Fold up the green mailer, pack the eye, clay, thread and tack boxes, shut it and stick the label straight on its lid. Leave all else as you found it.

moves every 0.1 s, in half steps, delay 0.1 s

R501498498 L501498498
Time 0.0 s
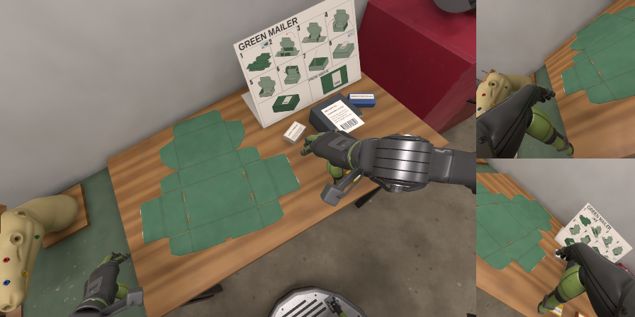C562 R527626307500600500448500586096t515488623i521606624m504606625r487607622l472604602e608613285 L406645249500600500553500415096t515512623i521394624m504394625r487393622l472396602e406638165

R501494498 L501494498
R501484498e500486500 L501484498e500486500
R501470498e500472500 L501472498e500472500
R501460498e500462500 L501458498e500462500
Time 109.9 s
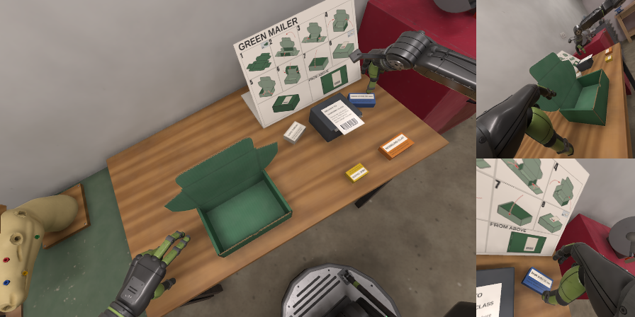C562 R580650391500600500515500599067t515506624i523588626m506587625r490540566l478539560e629604310 L437638259520587546465550421096t515512623i524395625m507394625r490459566l479460560e440611148

hold
hold
hold
hold
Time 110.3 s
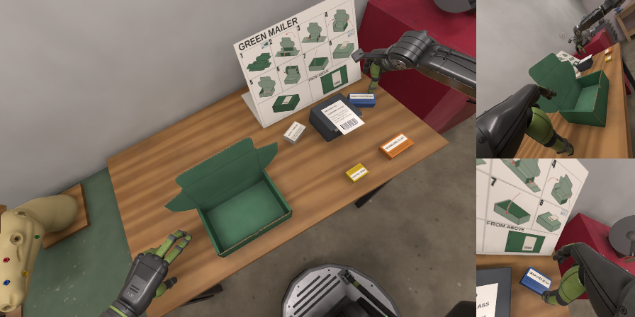C562 R581650392500600500515500599067t515506624i523588626m506587625r490540566l478539560e629604310 L439638259520587546465550421096t515512623i524395625m507394625r490459566l479460560e440611148

hold
hold
hold
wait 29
R501516498
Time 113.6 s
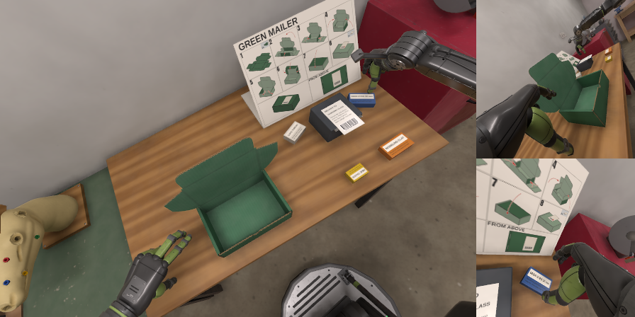C562 R581650391500600500515500599067t515506624i523588626m506587625r490540566l478539560e629604310 L438638259520587546465550421096t515512623i524395625m507394625r490459566l479460560e440611148

R500536497
R500556497
R500566497t500504500i500496500m500496500
R501568496t501505500i500499500m500498500l501500499
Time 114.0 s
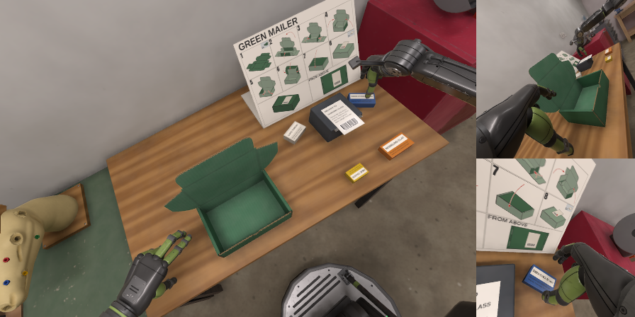C562 R581657391500600500515500599067t515506624i523588626m506587625r490540566l478539560e629607309 L438638259520587546465550421096t515512623i524395625m507394625r490459566l479460560e440611148

R500558497t500503500i500497500m500497500l501500500
R500542497t500504500m500498500
R500528497t500499500i500501500m501500500
R501512498t500499500i500499500m501500500
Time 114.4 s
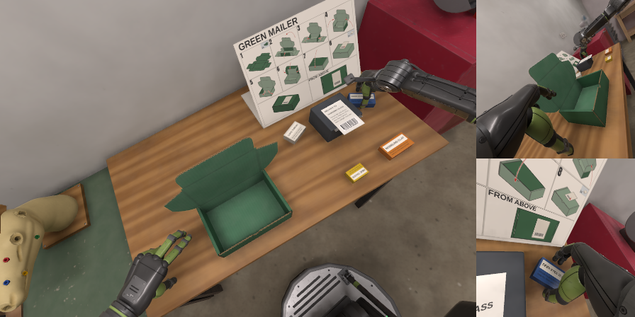C562 R581671391500600500515500599059t515510624i523584626m506584625r490540566l479539560e627612308 L438638259520587546465550421096t515512623i524395625m507394625r490459566l479460560e440611148

Rt500499500
hold
Rt500505500i500496500m500495500
Ri500495500
Rm499495500
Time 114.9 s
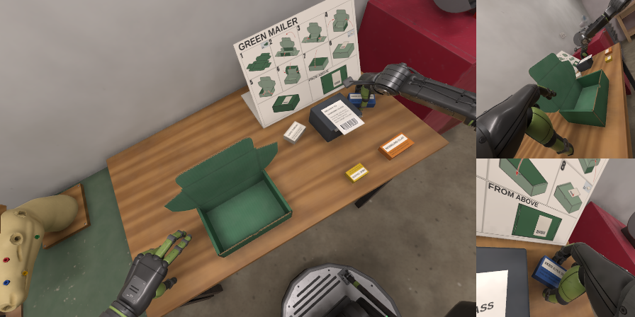C562 R581673391500600500515500599057t515511624i523583626m507583625r490540566l479539560e626612308 L438638259520587546465550421096t515512623i524395625m507394625r490459566l479460560e440611148

Rt500504500i500495500m500495500
Rt500504500i500495500m500495500
Rt500504500i500495500m500495500
Rt500501500i500499500m500499500
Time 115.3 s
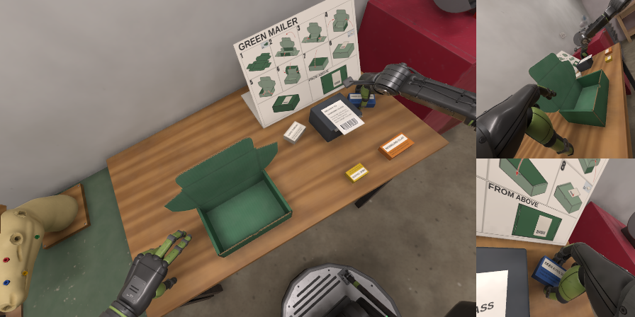C562 R581672391500600500515500599045t515516625i523576626m507576626r490540566l479539560e626612308 L438638259520587546465550421096t515512623i524395625m507394625r490459566l479460560e440611148

Rt500506499i500498499m500498499l500500499
Rt501511498i500496499m500496498r500500497l500500497
Rt501514498i500494499m500494498
R501496498t501512498r500500497l501500497
R501488498t501513498i499493499m499493499r500500497l501501498
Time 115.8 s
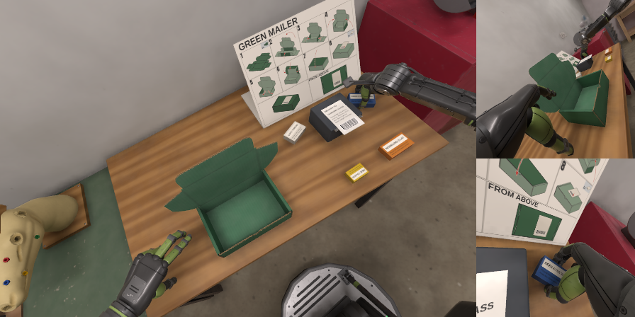C562 R581672391500600500515500599043t515517624i524575625m507575625r490540563l479539557e626612308 L438638259520587546465550421096t515512623i524395625m507394625r490459566l479460560e440611148

R501476498l501500498
R501454498r500500497l500500498
R501434498
R501418498i500493499r500501497l500500498
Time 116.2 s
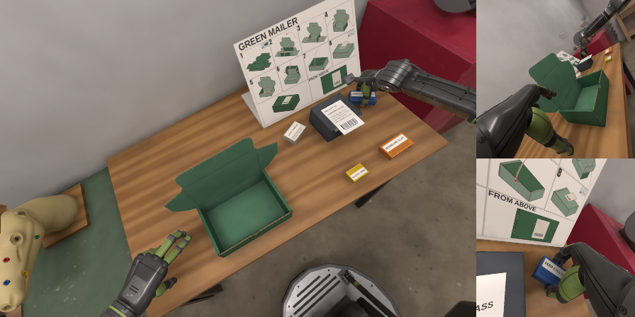C562 R581668391500600500515500599042t515518624i523575625m506575625r490540560l479540555e627611308 L438638259520587546465550421096t515512623i524395625m507394625r490459566l479460560e440611148

R500412497e508466509
R501420498t500513498r500501498l500501498
R501442498
R501468498
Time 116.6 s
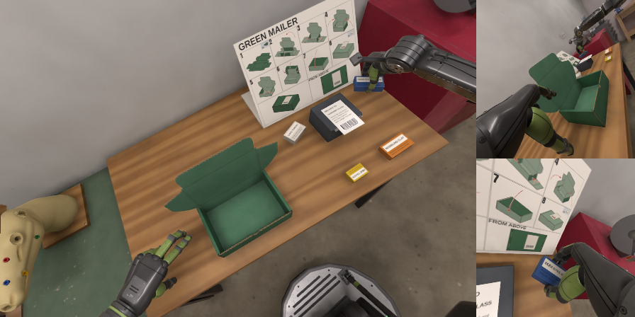C562 R581651391500600501515500599042t515517624i524575625m506575625r490541558l479540552e630604310 L438638259520587546465550421096t515512623i524395625m507394625r490459566l479460560e440611148

Rr500501499l500501499
hold
hold
Rm500493498r499501499
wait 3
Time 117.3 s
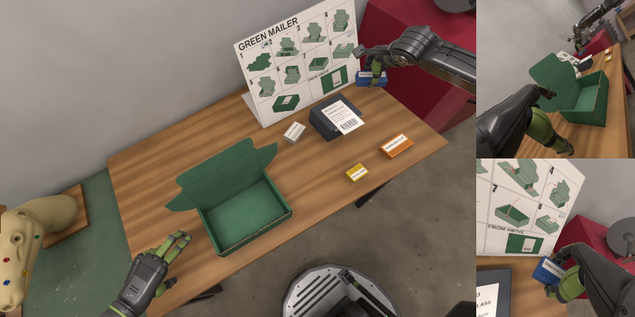C562 R581647391500600500515500599042t515517624i524575625m506575625r490543556l478542551e630603310 L438638259520587546465550421096t515512623i524395625m507394625r490459566l479460560e440611148

hold
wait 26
R486496479500482500500
R472496458500464500500
R459496435501446498500
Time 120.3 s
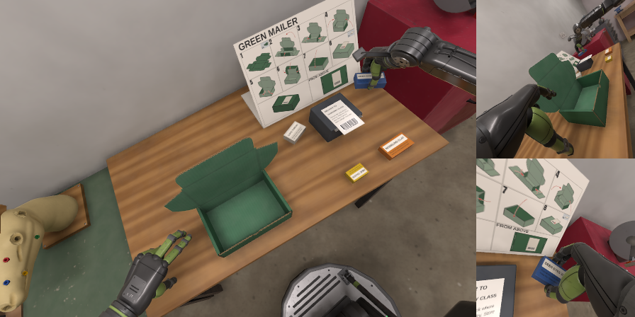C562 R579647388500600500506500600042t515517624i524575625m506575625r490543556l478542551e631603309 L438638259520587546465550421096t515512623i524395625m507394625r490459566l479460560e440611148

R449498419500432500500
R440498408500422500500
R437496405500418500500
R436496404500416500500
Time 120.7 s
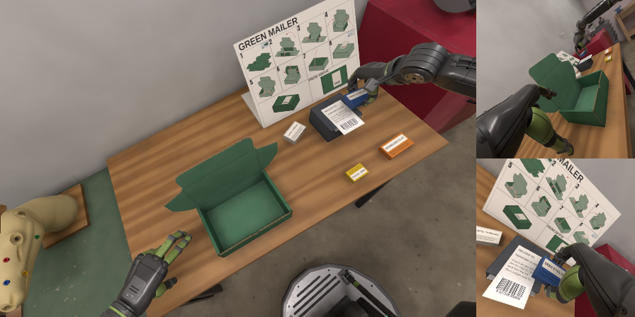C562 R567647371501600501455500590042t515517624i524575625m506575625r490543556l478542551e639600305 L438638259520587546465550421096t515512623i524395625m507394625r490459566l479460560e440611148

R436496404499416502500
R436498404499416502500
R434498405500416500500e484504510
R434496405500416500500e469514517
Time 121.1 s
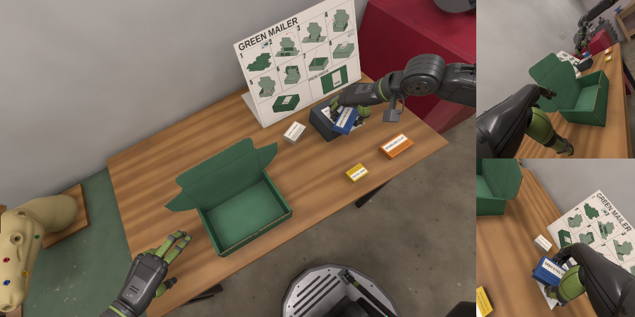C562 R553647351501600500411500546042t515517624i524575625m506575625r490543556l478542551e641600304 L438638259520587546465550421096t515512623i524395625m507394625r490459566l479460560e440611148

R434494405499418502500e457526520
R434496403499416502500e444530522
R434498405500420500500
R426498409500432500500
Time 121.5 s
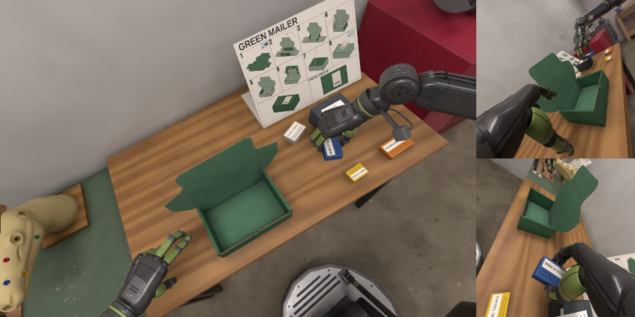C562 R539647330500600500401500486042t515517624i524575625m506575625r490543556l478542551e633604308 L438638259520587546465550421096t515512623i524395625m507394625r490459566l479460560e440611148

R416500416500448500500
R402502424500466500500t502513498i499493499m500493498
R391504428500482500500
R388504432
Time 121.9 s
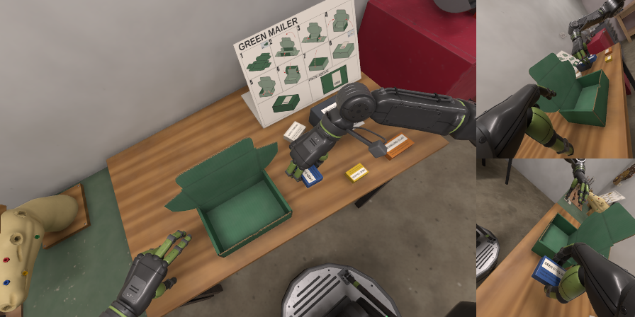C562 R519647313500600500412501453042t515517624i523575625m506575625r490543556l478542551e613611313 L438638259520587546465550421096t515512623i524395625m507394625r490459566l479460560e440611148

R385504436499500502500e392512502
R391502438
R394500440
R399502444
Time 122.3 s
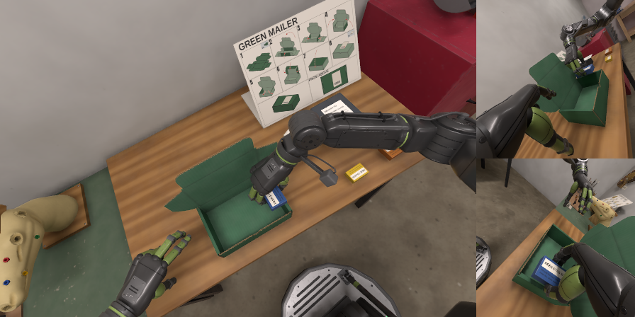C562 R494649299501600500412500452042t516517624i523575625m506574625r490543556l478542551e590614313 L438638259520587546465550421096t515512623i524395625m507394625r490459566l479460560e440611148

R404506445
R419520454
R436538465
R459558481t500513498i499493499
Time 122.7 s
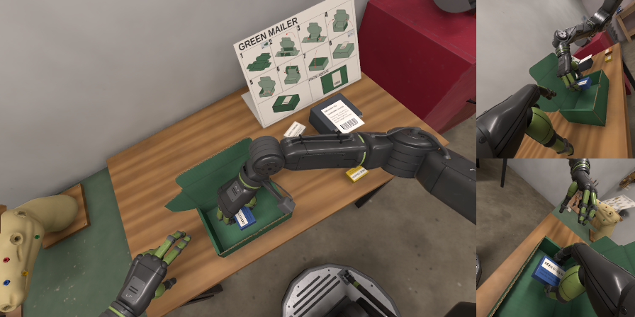C562 R474652288501600500412500452042t516517624i523575625m506574625r490543556l478542551e569615308 L438638259520587546465550421096t515512623i524395625m507394625r490459566l479460560e440611148

R479570491
R491570498
R497558500
R499538502
